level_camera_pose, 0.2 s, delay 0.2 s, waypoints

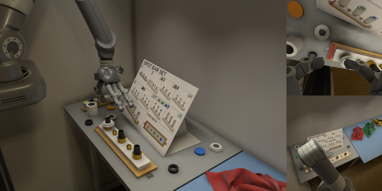R -172 544 1024, -2 99 -14, 74 -8 -67, 44, tips 0 -35 159, 30 124 157, 0 33 162, -30 124 158. Camera 664, -1 45 90, 100 2 0
R457636506498599486574492433044t500500500i500500500m500500500r500500500

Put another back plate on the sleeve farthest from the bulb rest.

R457642518499600494569497428052t500495502m500504502r500501499
